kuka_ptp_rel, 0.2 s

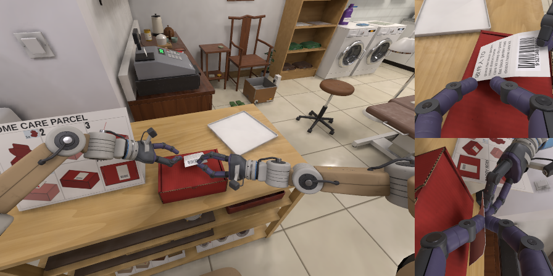R joints 43 53 -80 109 8 4 69, 437 -94 146, 52 84 -15, 31 -2 95, 0, tips 0 -5 145, 0 6 146. L joints 63 15 -57 67 -57 1 135, 507 -21 135, 17 -80 -57, -98 -21 1, 14, tips 0 15 146, 0 -15 147. Torso joints 497. Base. Camera 102 -23 582, 70 -19 -68, -27 -96 0

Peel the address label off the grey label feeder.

R: PTP_REL {A1 -0.05, A2 -0.30, A3 0.10, A4 -0.55, A5 -1.33, A6 -0.77, A7 2.18}
R: GRIP(0.4)
L: PTP_REL {A1 0.05, A2 -1.65, A3 -0.30, A4 -0.80, A5 0.62, A6 -0.89, A7 0.14}
L: GRIP(13.7)
